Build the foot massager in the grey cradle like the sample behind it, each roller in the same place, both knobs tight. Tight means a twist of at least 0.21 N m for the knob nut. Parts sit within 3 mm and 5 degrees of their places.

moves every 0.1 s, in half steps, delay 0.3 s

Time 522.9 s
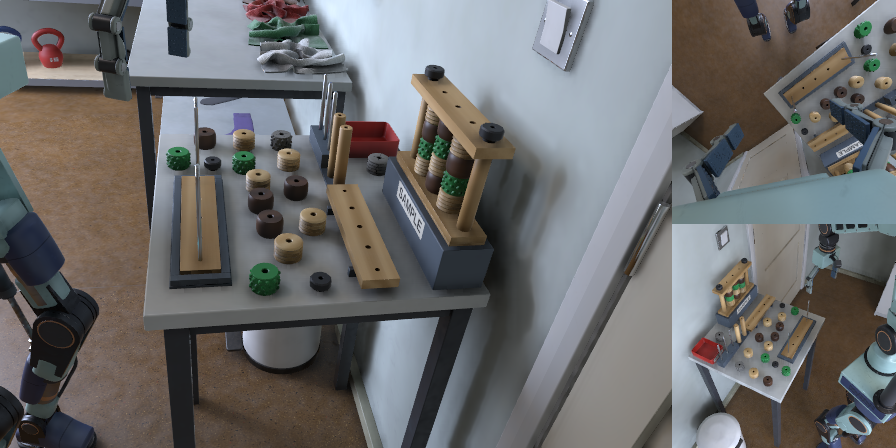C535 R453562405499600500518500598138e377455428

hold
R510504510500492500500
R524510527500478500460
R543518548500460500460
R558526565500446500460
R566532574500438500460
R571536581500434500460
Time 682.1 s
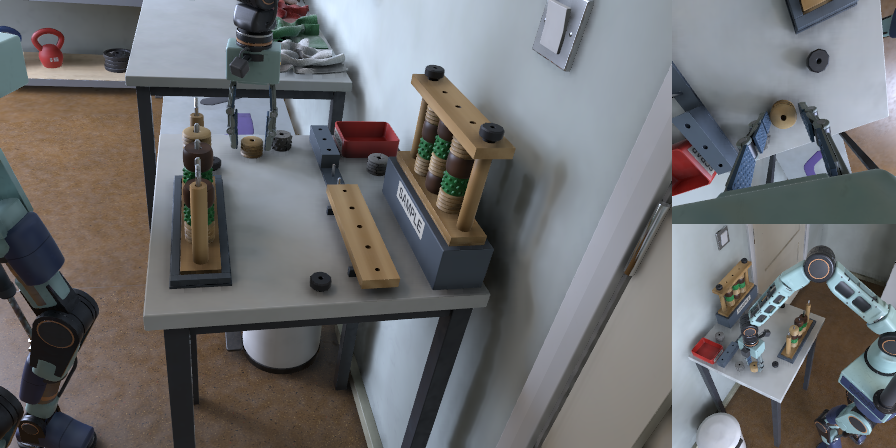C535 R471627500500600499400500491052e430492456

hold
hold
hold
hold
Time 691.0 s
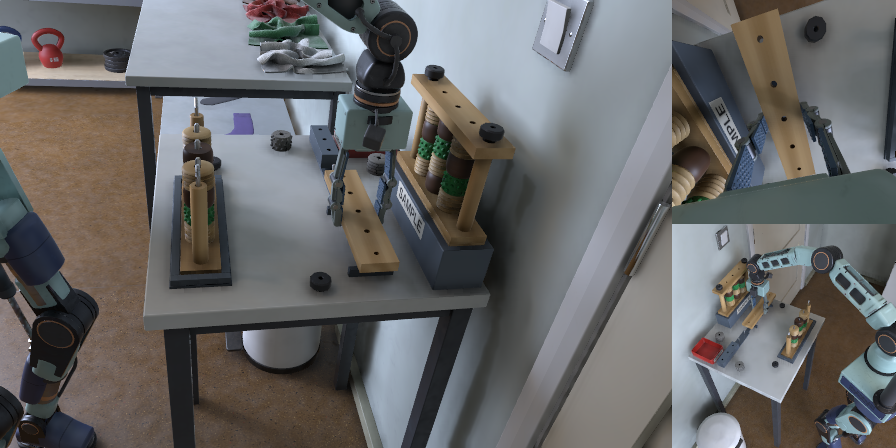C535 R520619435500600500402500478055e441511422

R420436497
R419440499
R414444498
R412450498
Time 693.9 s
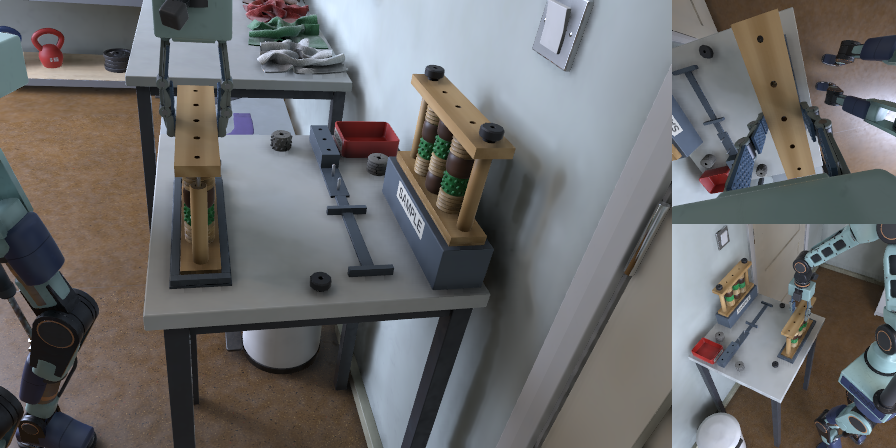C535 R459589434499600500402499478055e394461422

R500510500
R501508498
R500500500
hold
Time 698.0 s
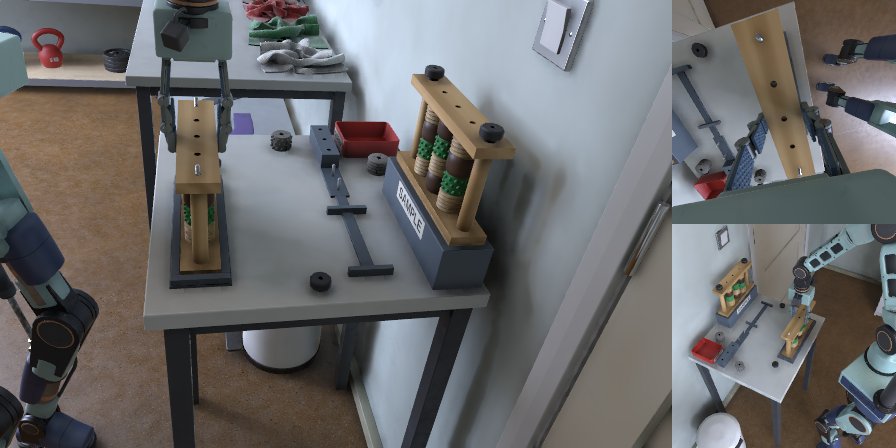C535 R459595434499600500402499478055e398463420

hold
hold
R500484500
R500458500
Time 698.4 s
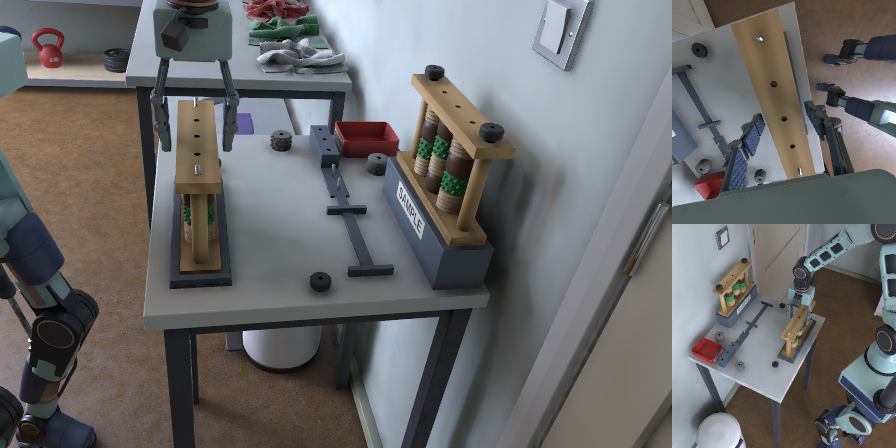C535 R459595434499600500402499478072e398463420

R498444509500498500500
R497444523500492500471
R495452550500484500500
R491462581502476501500
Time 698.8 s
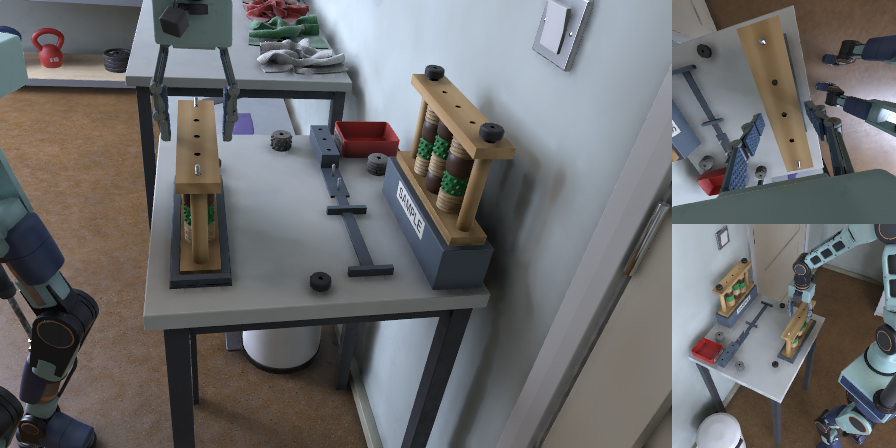C535 R459589434500600500402500478072e395462421

R491472601500470500500
R491486606500468500500
R491504603500468500500
R491524601502470501500
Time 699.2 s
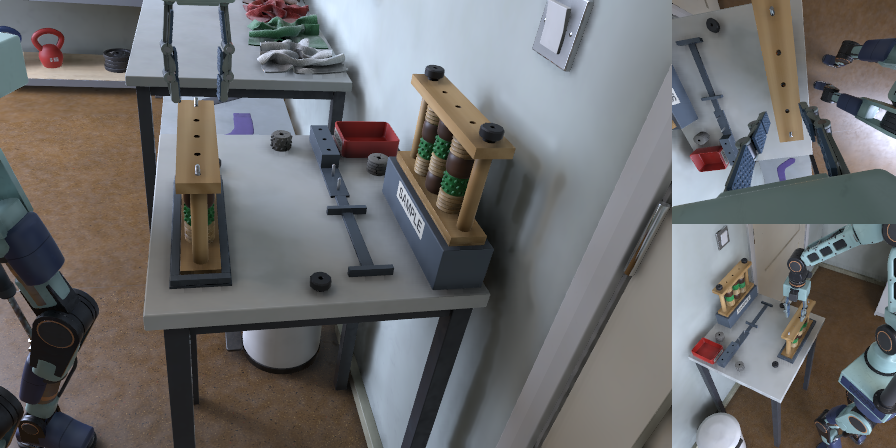C535 R457579447500600500406500465047e389458426

R491546593502472501500
R493566582502476501500
R496584559501482498500
R497598539501488498500
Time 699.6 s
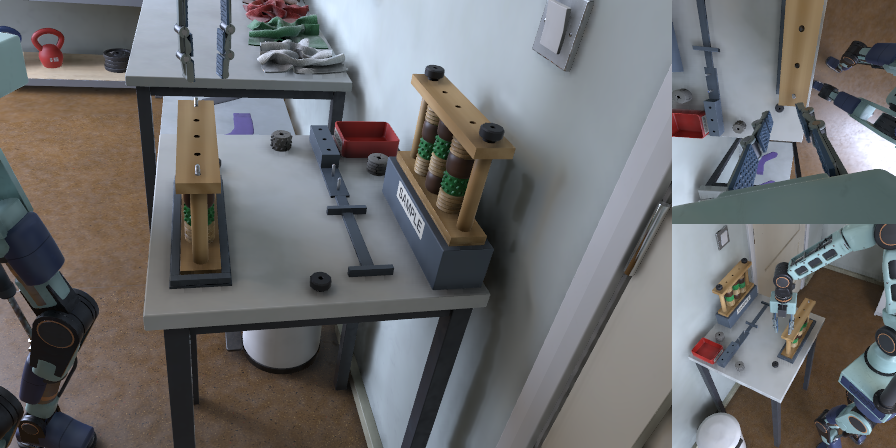C535 R456582470499600500417499444043e394460431

R496604520
R499606507501498498500
R500590500
R498566499
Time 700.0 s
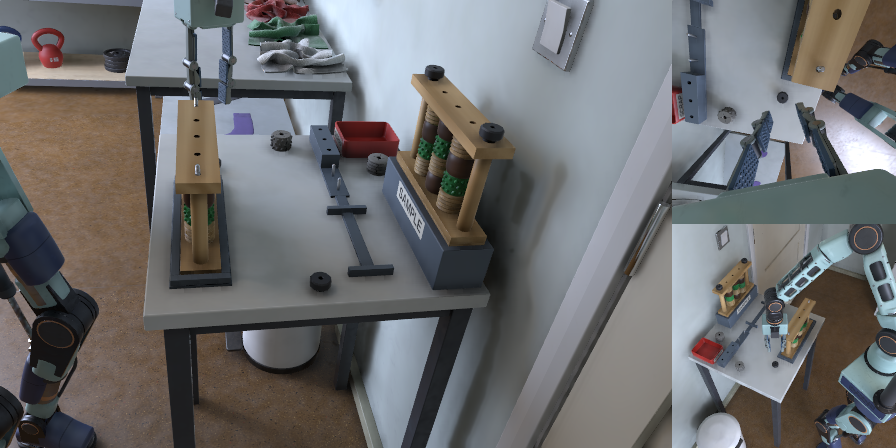C535 R455601482499600499425499434043e409468436

R500540500
R500518500
R501504498500500500500
hold
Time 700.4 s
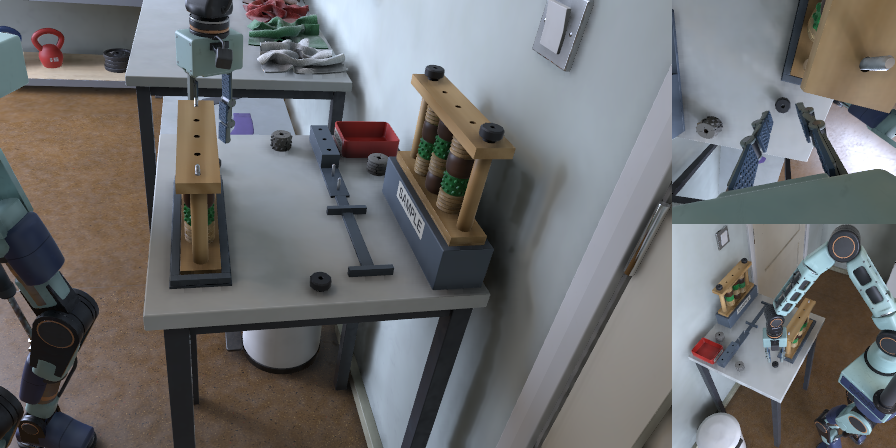C535 R454619482499600500425499434043e420478441

R500500500
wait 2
R501504498
R501518498
R503534500
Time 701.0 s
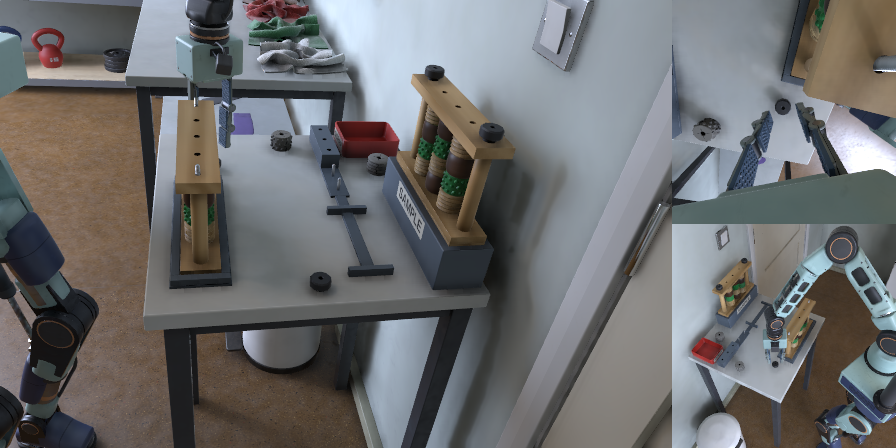C535 R455620482499600500425500434043e422479442

R503540500
R500536500
R500520500
hold
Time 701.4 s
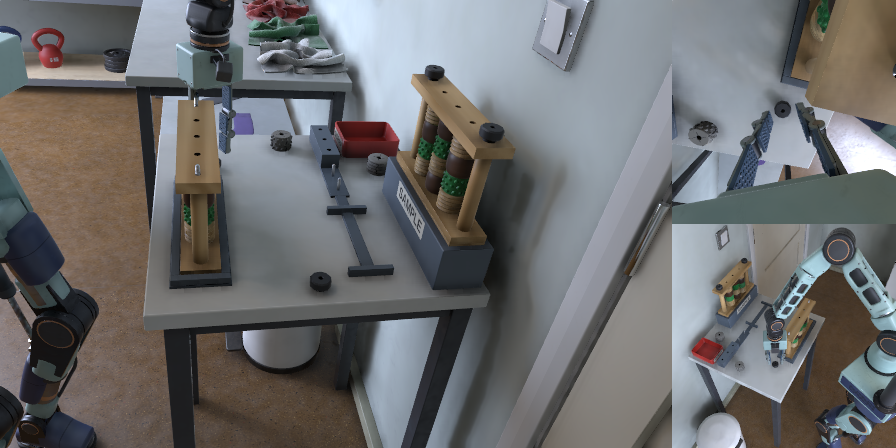C535 R455624482499600500425500434043e424481443

hold
R500498500500500500476
R500500500
hold
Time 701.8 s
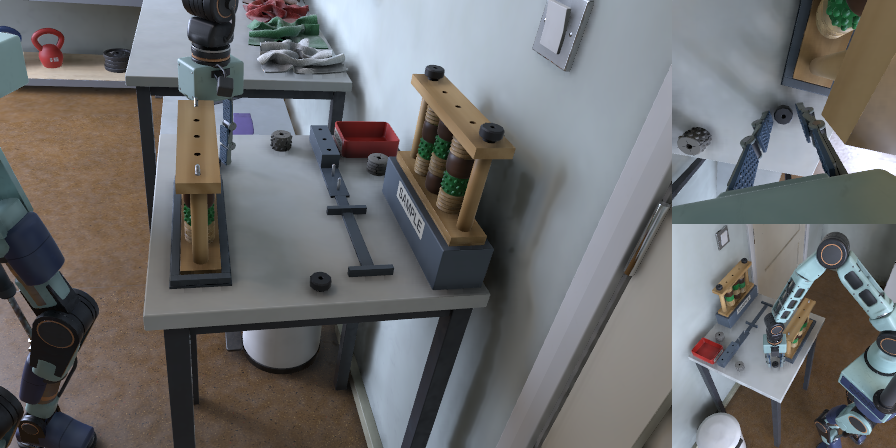C535 R455629482499600500425500434043e426484445

hold
hold
hold
hold
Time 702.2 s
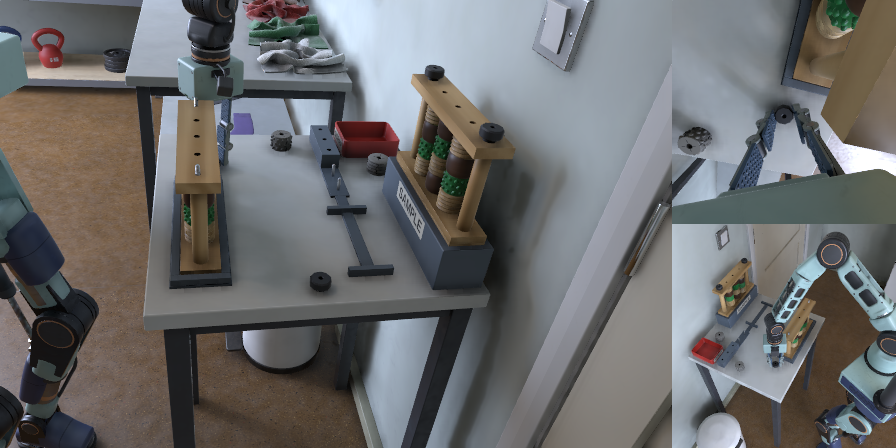C535 R455629482499600500425499434031e426484445

hold
R500476500
R500448500
R500420500
R500406500
R497402497500496500500
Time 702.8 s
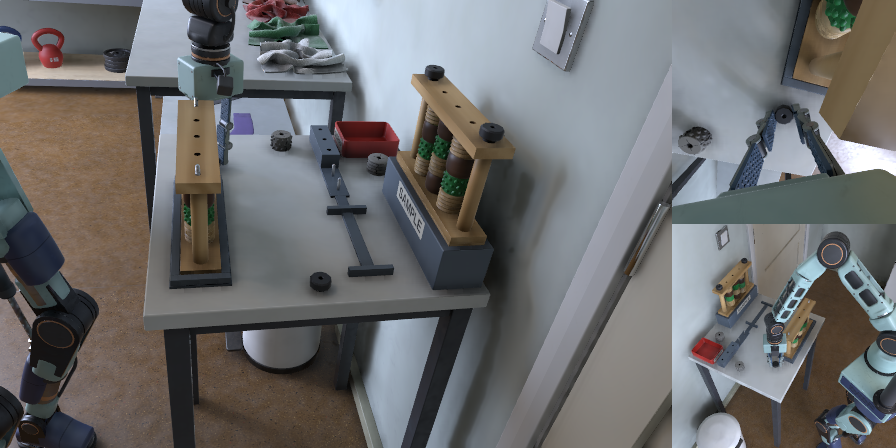C535 R455627482499600500425500434030e425483444

R495402493502492501500
R494404485500484503500
R493408477499474502500
R488418464499460502500
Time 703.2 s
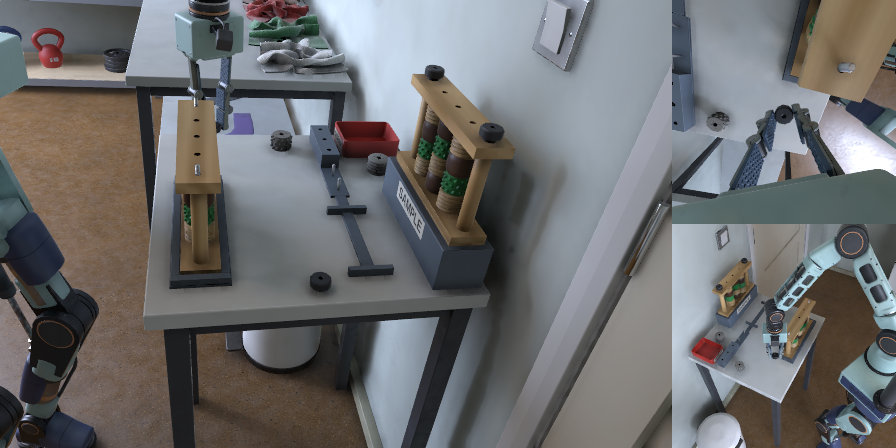C535 R455608482500600500426500433030e415472438

R483432451500446503500
R481456441500434503500
R480474435500428500500
R483492448500442500500
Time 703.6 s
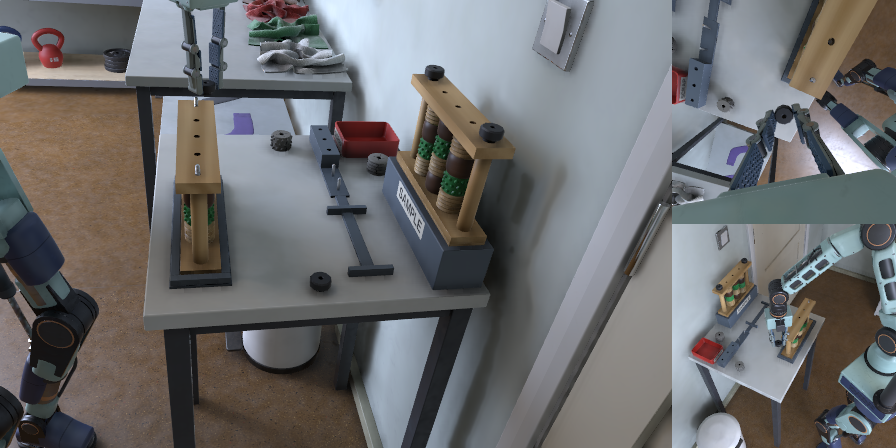C535 R453588476500600500441500420030e401463431

R490502468499462502500
R497506485499480502500
R498504493
hold
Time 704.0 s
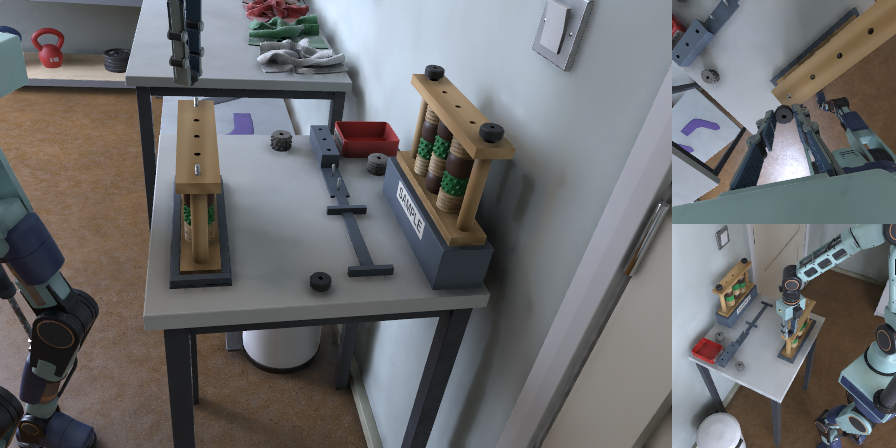C535 R449581464500600501483501401030e390459424

hold
hold
R503502500
R507502498
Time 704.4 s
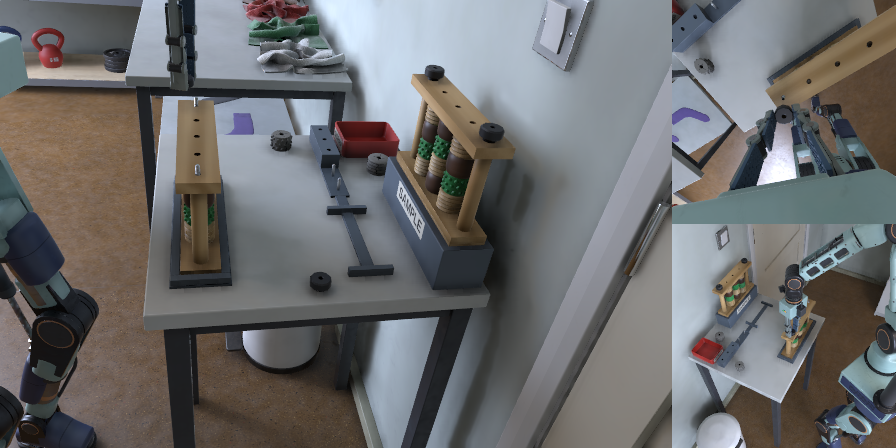C535 R448582462499600500492500400030e390459423

R508502496
R508504496
R508504496
R510504498
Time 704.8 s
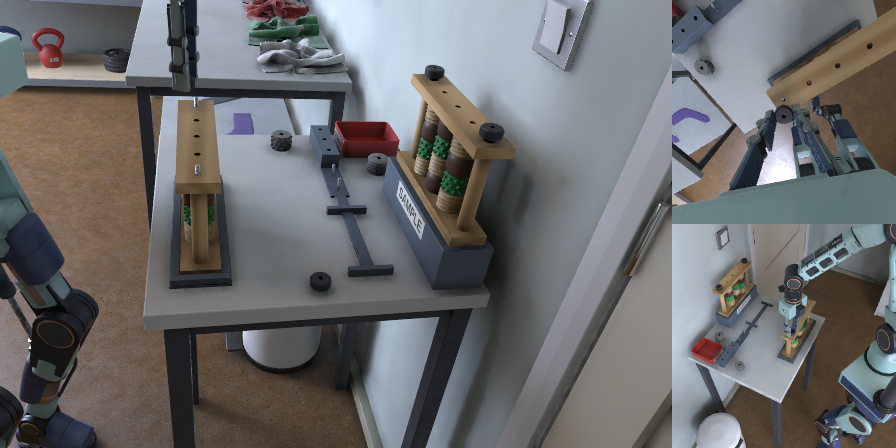C535 R449582462499600500492500400030e391460423

R511502496
R511502496
R510504498
R506508499
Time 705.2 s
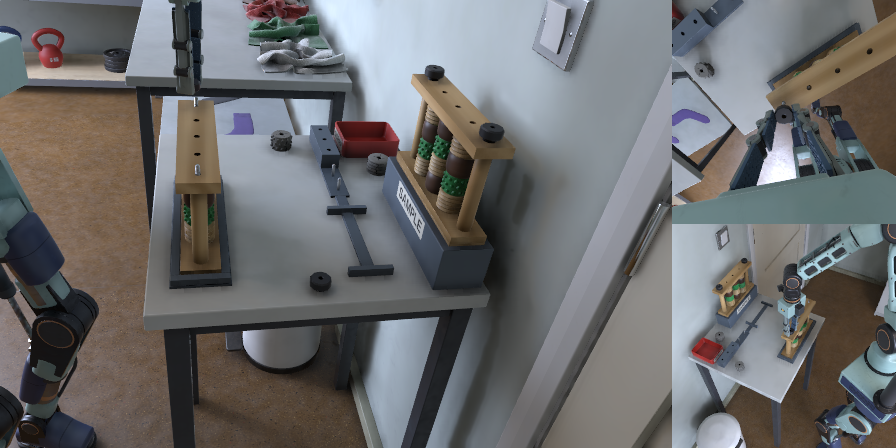C535 R451583461499600500492500400030e393460422

R503510500
R501510498
R500510500
R500510500
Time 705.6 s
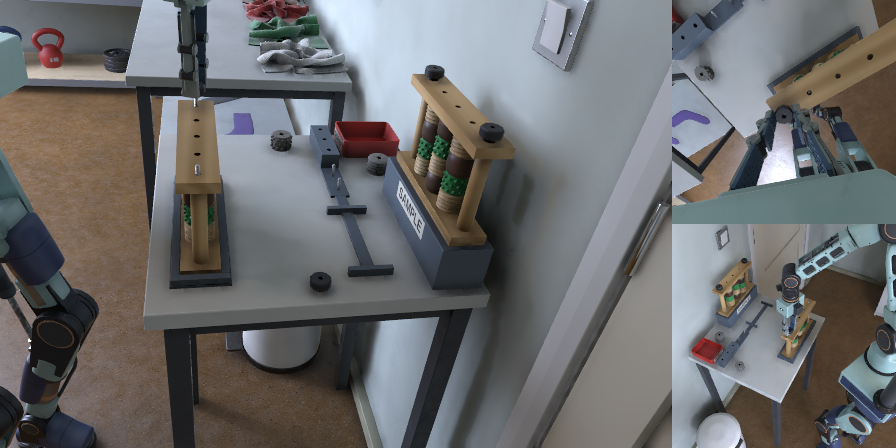C535 R453584461499600500492500400030e395461421

R500510500
R500510500
R500508500
R500500500
